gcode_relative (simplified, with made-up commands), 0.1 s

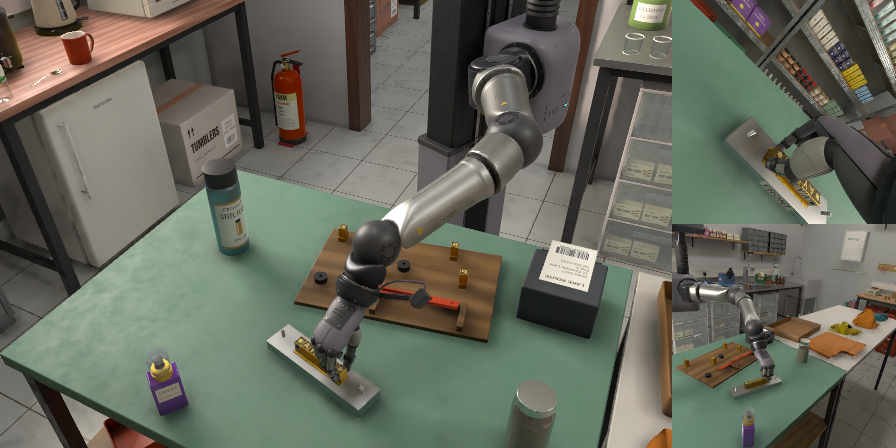R 280 -749 40, 0 -2 -100, 12 -99 2, 4, tips 13 27 105, 13 51 106, 5 37 55, -8 35 49. Base. Camera 752 -1101 749, -64 49 -59, 63 77 -5

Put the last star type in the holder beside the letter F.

G91 G1 X0.1 Y-0.1 Z-0.6 A0.0 B0.0 C0.0 S0.0
